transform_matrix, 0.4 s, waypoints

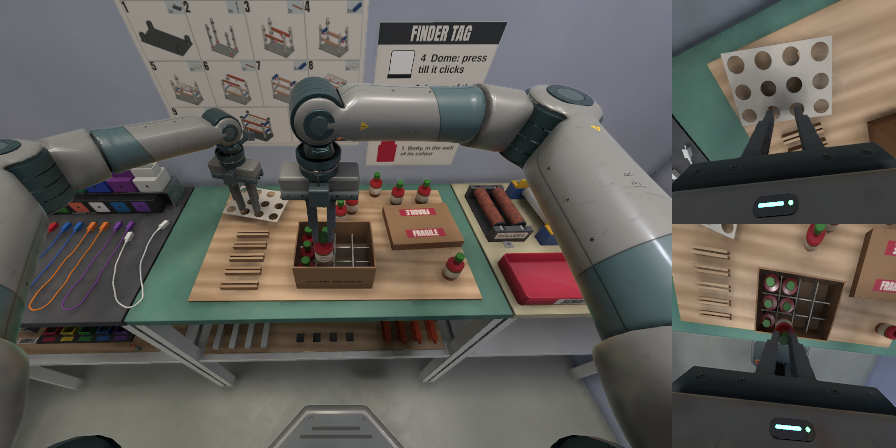R 479 28 196, 0 0 -100, 0 -100 0, 19. L 701 266 59, 1 0 -100, -22 -98 0, 38. Base. Head 0 48. Camera 136 1 612, 67 0 -74, 0 -100 0
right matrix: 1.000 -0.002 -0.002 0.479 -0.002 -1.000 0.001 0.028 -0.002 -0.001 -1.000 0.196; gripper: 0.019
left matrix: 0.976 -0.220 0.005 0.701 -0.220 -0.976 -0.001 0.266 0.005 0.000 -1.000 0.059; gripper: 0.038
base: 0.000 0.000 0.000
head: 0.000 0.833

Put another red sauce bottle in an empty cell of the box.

right matrix: 1.000 -0.006 -0.002 0.480 -0.006 -1.000 0.001 0.028 -0.002 -0.001 -1.000 0.128; gripper: 0.013
left matrix: 0.976 -0.220 0.005 0.701 -0.220 -0.976 0.000 0.266 0.005 -0.001 -1.000 0.059
